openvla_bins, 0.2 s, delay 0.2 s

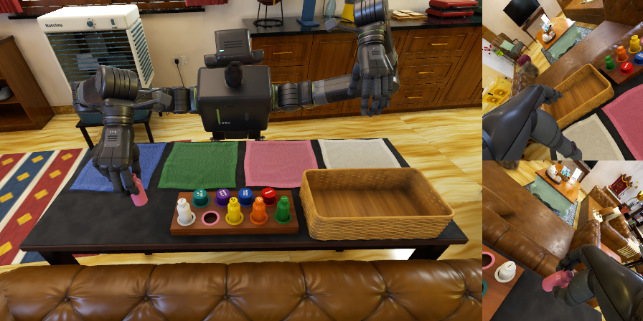R -246 55 578, 2 77 64, 0 64 -77, 24, tips 15 26 124, 24 65 125, 6 66 125, -10 43 56, -22 42 51. L 317 -162 677, 2 77 64, -1 -64 77, 96, tips 15 12 123, 21 -106 124, 4 -106 125, -13 -107 122, -28 -104 102. Base. Camera 572, -2 -77 -64

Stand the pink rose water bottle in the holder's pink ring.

163 126 128 128 128 128 25 128 128 128 128 128 128 128 128 128 128 128 128 128 128 128 128 128 128 128 128 128 255 128 128 128 128 128 128 128 128 128 128 128 128 128 128 128 128 128 128
